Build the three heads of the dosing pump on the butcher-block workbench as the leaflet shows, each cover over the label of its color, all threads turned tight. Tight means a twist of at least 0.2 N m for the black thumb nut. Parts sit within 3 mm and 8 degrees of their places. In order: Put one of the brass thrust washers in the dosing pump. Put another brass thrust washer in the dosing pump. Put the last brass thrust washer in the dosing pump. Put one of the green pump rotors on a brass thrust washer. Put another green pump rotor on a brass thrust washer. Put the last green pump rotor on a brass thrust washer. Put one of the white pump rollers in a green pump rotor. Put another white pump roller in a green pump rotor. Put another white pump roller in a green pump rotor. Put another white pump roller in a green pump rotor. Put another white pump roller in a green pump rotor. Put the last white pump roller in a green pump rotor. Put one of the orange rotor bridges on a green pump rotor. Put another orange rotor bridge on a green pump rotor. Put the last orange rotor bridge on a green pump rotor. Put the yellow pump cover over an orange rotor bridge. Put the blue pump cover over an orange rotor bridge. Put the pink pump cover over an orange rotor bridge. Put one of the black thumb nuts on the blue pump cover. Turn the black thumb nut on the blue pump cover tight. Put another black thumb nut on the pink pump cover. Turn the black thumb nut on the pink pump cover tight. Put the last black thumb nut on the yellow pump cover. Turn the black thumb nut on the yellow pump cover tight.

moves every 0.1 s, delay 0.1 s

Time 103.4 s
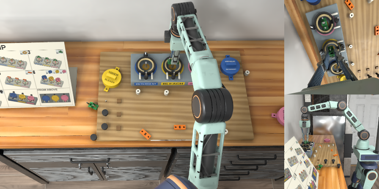C565 R536772416498600500501500400021e548691329

R501501500
R501502500
R501504500
R500506500
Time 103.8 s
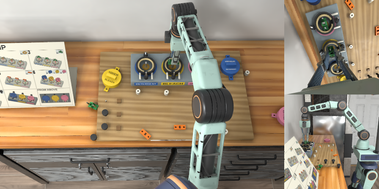C565 R536773416498600500501500400021e549691329

R500509500
R500512500
R500513500
R500513500
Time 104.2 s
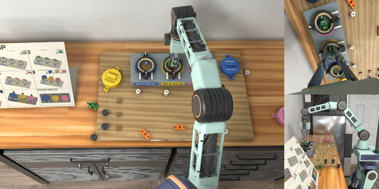C565 R536777416498600500501500400021e549692330

R499511500
R499507500
hold
hold
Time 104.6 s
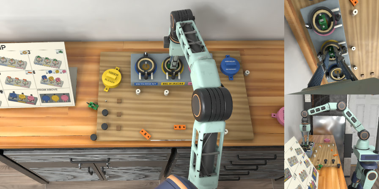C565 R536781416498600500501500400021e549692330

hold
R500500500500501500510
hold
hold
R500498500
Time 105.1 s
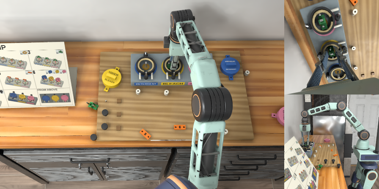C565 R536781416498600500500500400031e548692330

R500490500
R500480500500499500500
R497477499500496500500
R491479496500493499500
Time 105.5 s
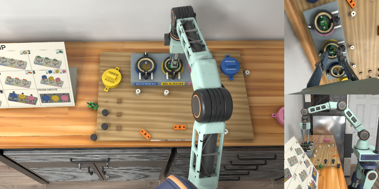C565 R536775416498600500501500400031e548692330

R482486492500486498500
R474493488500477497500e495494493
R465499485500470497500
R460503482499466496500
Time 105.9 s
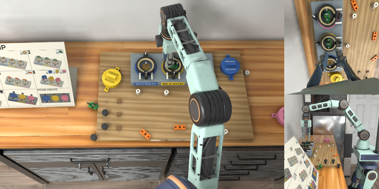C565 R527770412501600501528500404031e546689327

R457505480499464496500
R456505480498463496500
R457507480497463495500
R456509481497463495500
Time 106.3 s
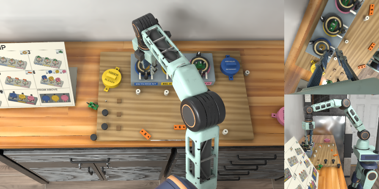C565 R508772403507600501575496434031e541687323

R456510481497463495500
R457511480496464495500
R456512480495464495500
R456513481495464495500e483511510
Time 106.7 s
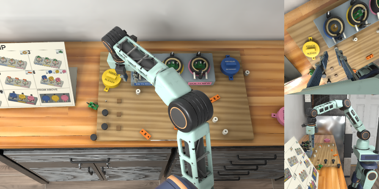C565 R488777394514599502598487484031e533689324

R456513480494464495500
R457513480494464495500
R455513480493464495500
R456513480493464495500
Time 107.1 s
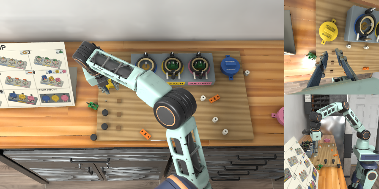C565 R469783385520598503590481540031e524694328

R456513481492464495500
R459512481492466495500
R467509485494473496500
R478506490496482497500
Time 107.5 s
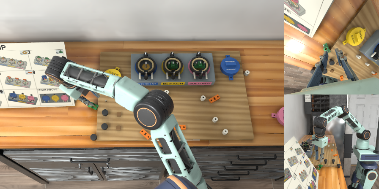C565 R451788376525597503555483581031e510704331

R489503495498491499500
R496501499
hold
hold
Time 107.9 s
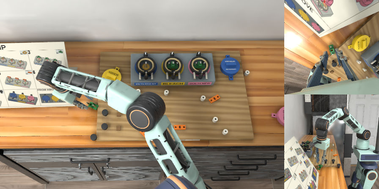C565 R446789375526596504545484588031e505707331

R502506501
R504513502
R505515503499500500500
R504514501
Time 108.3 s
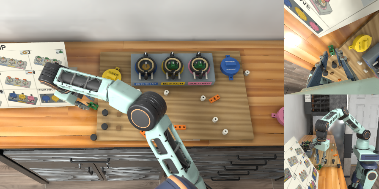C565 R448793375526596504545484588031e505708331

R502510500
R502506500
hold
hold
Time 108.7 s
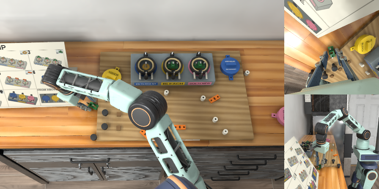C565 R449797375526596503545485588031e506709333

hold
R500500500500501500480
hold
Re501503502
R500499500
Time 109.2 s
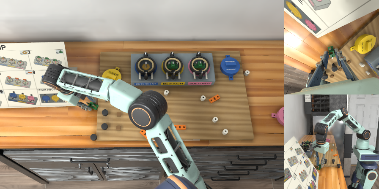C565 R449797375526596503546485588023e506709333

R501492501500499500500
R503485502
R509485505499498501500
R516487510498496503500
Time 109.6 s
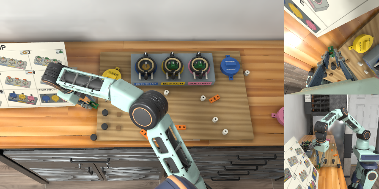C565 R449793376526596503545485588021e507708333

R527487518498494505500
R536485524497492507500
R540485526496491508500
R540485526497491507500e542489504
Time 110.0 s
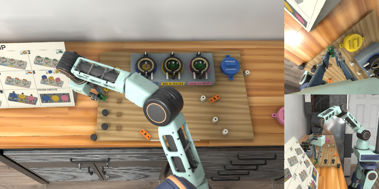C565 R460787383518598503538490592021e520702333

R539485526498491507500
R540485526498491507500
R540485527498491507500
R540485527498491508500
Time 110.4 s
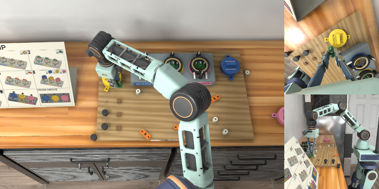C565 R478780395505600501525498597021e537697335

R540485527499490508500
R540486527499490507500
R537488525499491507500e528510507
R533492523500492507500e525511507
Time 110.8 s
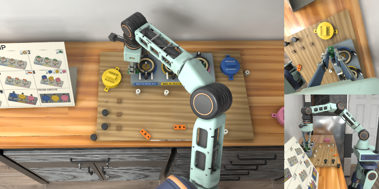C565 R496773407492600499511501599021e551698336

R526497517500494505500e518510506
R517501512500496503500e511508505
R508503507
R502501502500499500500
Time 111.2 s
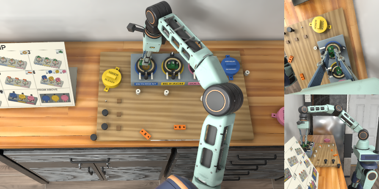C565 R508771416484599498501502600021e560703339

hold
hold
R500500499501501501500
R501501499
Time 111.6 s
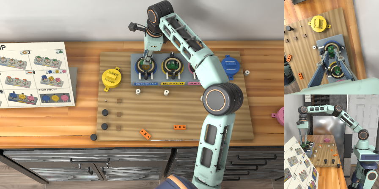C565 R508771416484599498500502600021e560703339

R501501499501500501500
R500501501
R500503501
R500506500
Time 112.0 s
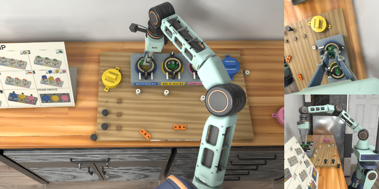C565 R509772416482598500501500600021e561702338

R500509499
R500511499
R500513500
R500513500
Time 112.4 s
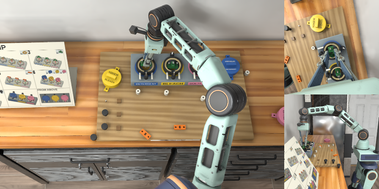C565 R509775416482598500501500600021e562702339

R500511500
R500506500
R500502500
hold
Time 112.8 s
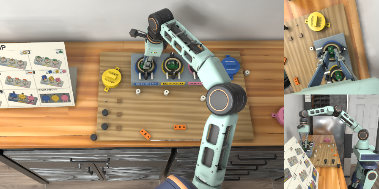C565 R508780416482598500501501600021e562704339

hold
R500500500500500500510
hold
hold
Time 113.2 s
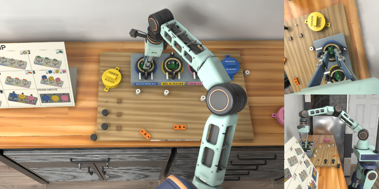C565 R509780416482598500501500600027e562704339

R500498500
R500490500
R501482499
R505480497
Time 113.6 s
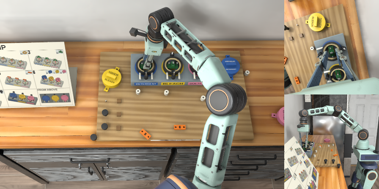C565 R509777416482598500501500600031e562703339

R511483495500500499500
R517489491
R523494486500500498500
R534496481500500497500
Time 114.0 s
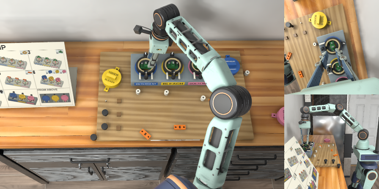C565 R514771413483599500501500600031e564699335

R542498477499500497500e523485474
R547501475499500497500e523485471
R547503474499500496500e519485470
R544507474499500496500
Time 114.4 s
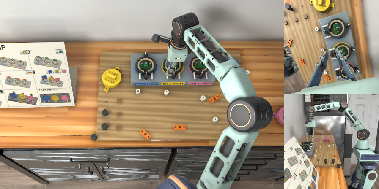C565 R533770403488599501501500600031e573692323

R543513475499500496500
R542519477499500497500
R541522477499500497500
R539523478499500497500
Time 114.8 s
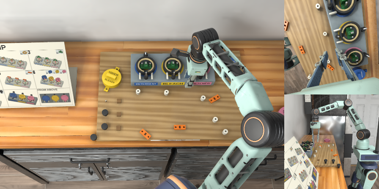C565 R552777392493600500501500600031e580686311

R537523479499500497500
R528520484499500497500e510500490
R518515489e508502495
R508509495
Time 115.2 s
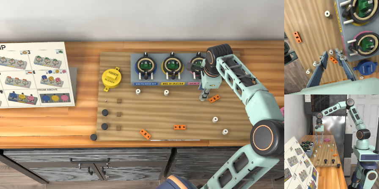C565 R566786384497600500501500600031e584685304

hold
hold
hold
R500504500
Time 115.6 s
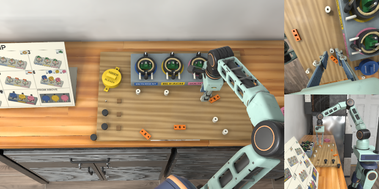C565 R567787383497600500501500600031e585685304

R500509500
R500513500
R500513501
R500510501
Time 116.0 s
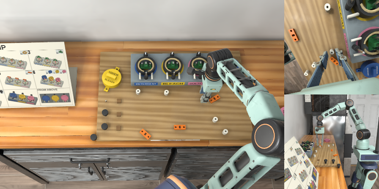C565 R567792383497600499501501600031e586686305

R500506500
R500503499
hold
hold
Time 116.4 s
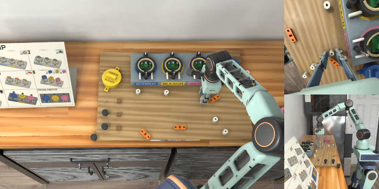C565 R567794384497600500501500600031e586687306

hold
R500500500500500500478
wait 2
R500498500
R500490502
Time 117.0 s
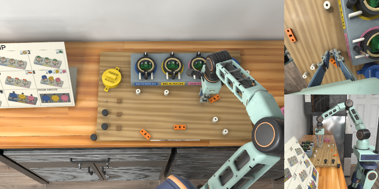C565 R567794384497600500501500600018e586687306

R500480505
R499469511
R497461518
R495456524
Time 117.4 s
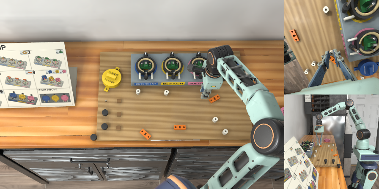C565 R567786386497600500501500600018e585686305

R494459529
R492468537
R491479542
R491492539
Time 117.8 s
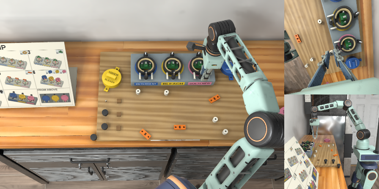C565 R564768398497600499501501600018e582689313

R492501532
R494507525
R496511520
R497515513e501512512
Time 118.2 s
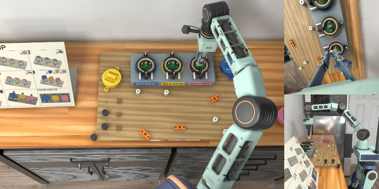C565 R561768413497600498501502600018e578697327

R498516507e504508506
R499510502
hold
R500500500
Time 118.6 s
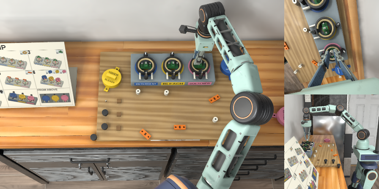C565 R560774416497600499501501600018e579701331

hold
hold
R500501500
R500502500
R500504500
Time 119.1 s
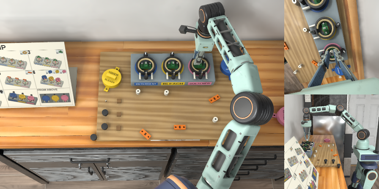C565 R560774416497600499501501600018e579701331

R500505500
R500507500
R500509500
R500510500
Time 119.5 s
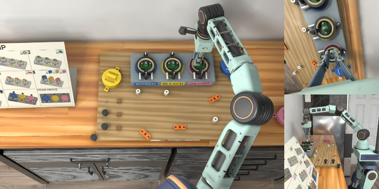C565 R560776416497600499501501600018e579701331

R500510500
R500508500
R500505500
hold
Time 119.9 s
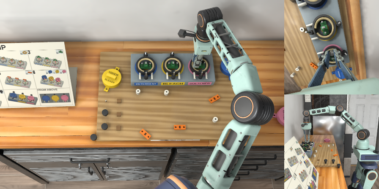C565 R560780416497600499501501600018e580702332

hold
R500500500
hold
R500500500500499500512
hold
R500500500500500500500
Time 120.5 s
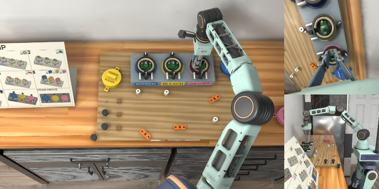C565 R560781416497600499500501600019e580702332

hold
R500499500
R500491500
R502483500
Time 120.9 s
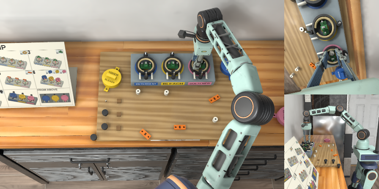C565 R560781416497600499500501600030e580702332

R508484499
R516489500
R525497500
R532504500
